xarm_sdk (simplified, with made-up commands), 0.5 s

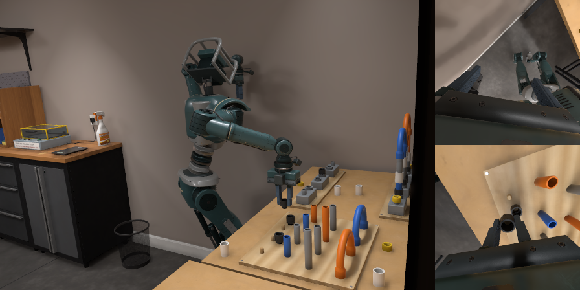R 93 -580 84, -2 -1 -100, 58 -82 0, 30. L 302 270 411, 0 -1 -100, -27 -96 1, 110. Base. Camera -539 -1703 585, 32 92 -21, 94 -34 -8
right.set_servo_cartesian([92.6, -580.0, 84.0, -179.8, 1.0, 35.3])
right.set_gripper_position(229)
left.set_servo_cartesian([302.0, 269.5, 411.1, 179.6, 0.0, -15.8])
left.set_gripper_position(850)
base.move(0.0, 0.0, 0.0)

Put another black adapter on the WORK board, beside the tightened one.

right.set_servo_cartesian([190.1, -503.3, 97.8, -180.1, 0.6, 35.3])
right.set_gripper_position(2)
left.set_servo_cartesian([301.9, 269.4, 411.8, 179.6, -0.1, -15.8])
base.move(-0.1, -0.1, 0.0)
